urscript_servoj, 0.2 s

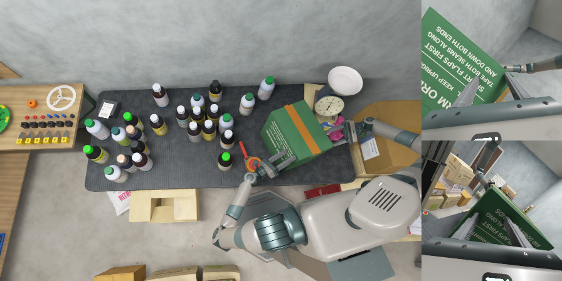R joints 22 70 -61 87 162 -71 20, 405 -322 1037, -2 99 -15, 82 10 56, 76. L joints -4 25 -41 111 117 -31 -51, 376 -79 1052, 25 -96 12, -66 -8 74, 76. Torso joints 931. Base. Camera 171 417 2279, 32 -7 -95, -28 -96 -2
servoj([0.3826, 1.2151, -1.0673, 1.5211, 2.8258, -1.2356, 0.3420]) # right
rq_move(104) # right
servoj([-0.0770, 0.4361, -0.7087, 1.9412, 2.0442, -0.5452, -0.8907]) # left
rq_move(104) # left
set_torso([0.931])
set_base([0.000, 0.000, 0.0000])

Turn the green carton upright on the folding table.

servoj([0.3825, 1.2434, -1.0324, 1.6077, 2.8070, -1.2013, 0.4629]) # right
servoj([-0.0292, 0.4753, -0.7720, 2.0146, 1.9958, -0.4480, -0.7344]) # left
set_torso([0.930])
